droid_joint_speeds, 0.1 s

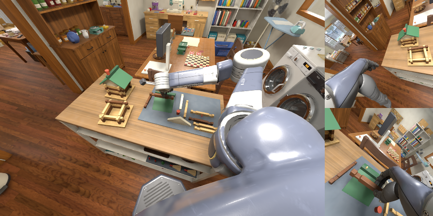R joints 49 96 -106 103 51 -79 103, 528 -280 162, 5 -5 -100, 76 -64 7, 11, tips 15 34 124, 24 61 125, 7 60 125, -10 42 56, -22 41 51. L joints 61 95 -41 97 79 -107 30, 465 305 428, 0 0 -100, -100 0 0, 96, tips 15 12 123, 21 -106 124, 4 -106 125, -13 -107 122, -28 -104 102. Torso joints 631. Base. Head -28 51. Camera 100 -36 646, 55 -30 -78, -47 -88 0

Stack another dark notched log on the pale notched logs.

[-0.72, -0.06, 0.10, -0.25, 0.11, -0.35, 0.22, 1.00, 0.000, 0.000, 0.000, 0.000, 0.000, 0.000, 0.000, 0.000, 0.000, 0.000, 0.000, 0.000, 0.000, 0.000, 0.000, -0.01, 0.04, 0.02, -0.03, 0.02, -0.02, 0.00, 0.00, 0.000, 0.000, 0.000, 0.000, 0.000, 0.000, 0.000, 0.000, 0.000, 0.000, 0.000, 0.000, 0.000, 0.000, 0.000, -0.016, 0.000, 0.000, 0.00, 0.00, 0.00]
